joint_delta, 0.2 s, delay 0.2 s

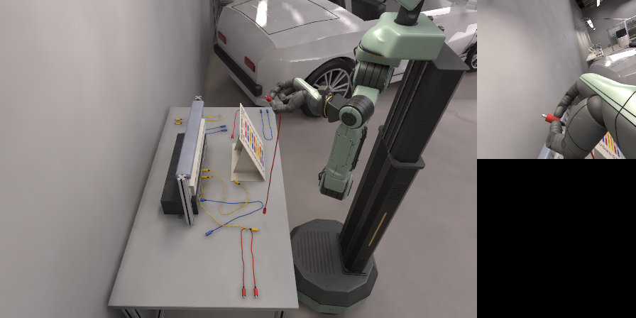R joints -68 44 131 -106 -104 69, 442 227 1460, 90 -3 -43, 6 -98 19, 0, tips 22 41 129, 25 66 131, 8 54 76, -14 51 67. Torso joints 730. Base. Camera 456 1040 1977, 7 -73 -68, -100 -9 -1

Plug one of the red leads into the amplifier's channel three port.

R500500500500500500499t502509496i502491495m500500500r500500500 B500500500
